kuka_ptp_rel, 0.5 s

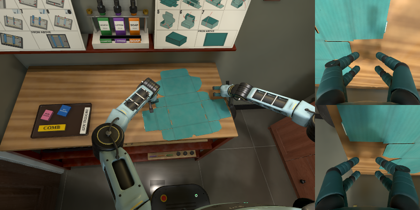R joints 90 30 -120 69 -109 33 140, 686 -199 832, 58 8 -81, -14 99 0, 35, tips 19 -26 131, 19 26 131, -19 26 131, -19 -26 131. L joints 83 32 -102 66 79 -62 -43, 632 226 827, 27 4 -96, -13 99 0, 36, tips 19 26 131, 19 -26 131, -19 -26 131, -19 26 131. Torso joints 677. Base. Camera 170 249 1637, 47 -9 -88, -7 -100 6

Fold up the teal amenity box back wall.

R: PTP_REL {A1 -2.52, A2 0.22, A3 -0.40, A4 0.14, A5 -4.21, A6 -1.73, A7 3.50}
R: GRIP(36.0)
L: PTP_REL {A1 -2.37, A2 0.20, A3 -0.52, A4 1.01, A5 -2.13, A6 2.11, A7 2.04}
L: GRIP(36.0)
